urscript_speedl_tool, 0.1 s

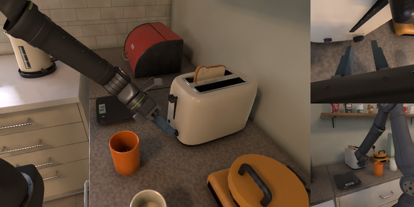R 44 419 422, 72 64 -28, 29 -64 -72, 38. Camera 471, 0 59 80, 100 -1 0

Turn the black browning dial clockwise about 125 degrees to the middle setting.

speedl(in_tool([-0.047, 0.086, -0.168, 0.26, 0.02, 0.18]), a=5)
rq_move(145)
